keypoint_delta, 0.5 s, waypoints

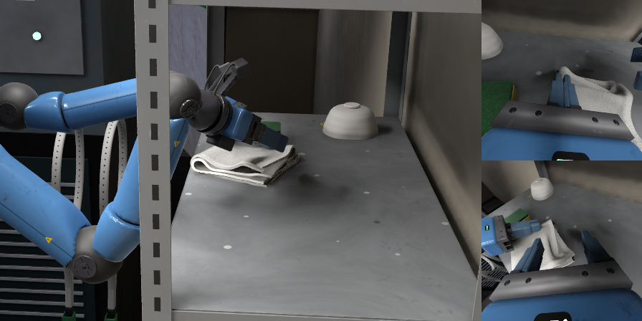R 47 425 1288, 62 48 62, 71 0 -71, 75. L 64 473 1420, 89 34 -31, -33 0 -94, 4. Camera 1885, 1 34 94, 100 -2 0

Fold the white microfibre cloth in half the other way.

R500500500 L501497499488499467512499535
